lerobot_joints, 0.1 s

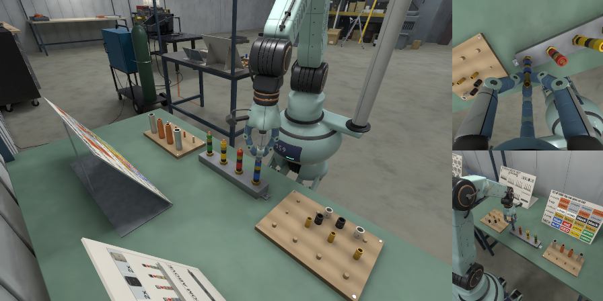R joints -15 10 112 -3 50 159, 401 106 142, 1 0 -100, -79 -61 -1, 11, tips 0 -14 147, 11 6 147, -12 6 146. Torso joints 251. Base. Camera 833 404 496, -59 -58 -56, -71 70 2
{"j1.pos": -14.7, "j2.pos": 9.8, "j3.pos": 111.5, "j4.pos": -3.0, "j5.pos": 49.6, "j6.pos": 158.9, "grip.pos": 7, "thumb_x.pos": 0.0, "thumb_y.pos": -13.6, "thumb_z.pos": 147.1, "index_x.pos": 11.3, "index_y.pos": 6.2, "index_z.pos": 147.4, "middle_x.pos": -12.0, "middle_y.pos": 6.1, "middle_z.pos": 146.5, "t1.pos": 251.1, "forward.pos": 0.0, "left.pos": 0.0, "turn_left.pos": 0.0}

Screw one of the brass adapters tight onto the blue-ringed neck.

{"j1.pos": -15.0, "j2.pos": 9.9, "j3.pos": 111.7, "j4.pos": -3.5, "j5.pos": 49.4, "j6.pos": 133.0, "grip.pos": 15, "thumb_x.pos": 0.0, "thumb_y.pos": -19.6, "thumb_z.pos": 146.1, "index_x.pos": 17.3, "index_y.pos": 10.2, "index_z.pos": 146.4, "middle_x.pos": -17.0, "middle_y.pos": 10.1, "middle_z.pos": 145.5, "t1.pos": 251.1, "forward.pos": -0.1, "left.pos": -0.2, "turn_left.pos": 0.0}
